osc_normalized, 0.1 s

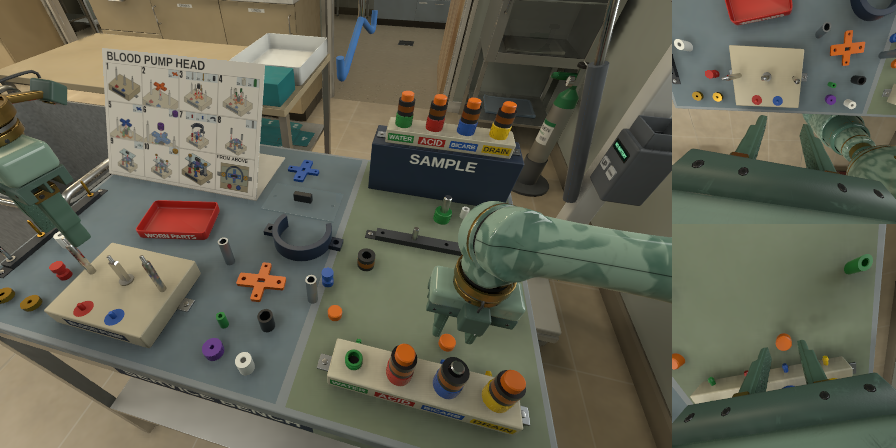R 403 -153 896, 0 0 -100, -16 -99 0, 38. L 399 366 1083, 0 0 -100, -35 -94 0, 47. Base. Head 5 45. Camera 151 7 1366, 70 6 -71, 9 -100 0

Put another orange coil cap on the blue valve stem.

[-0.001, -0.003, -0.019, 0.000, 0.000, 0.000, 0.31, 0.000, 0.000, 0.000, 0.000, 0.000, 0.000, 0.15, 0.000, 0.000, 0.000, 0.000, 0.000]
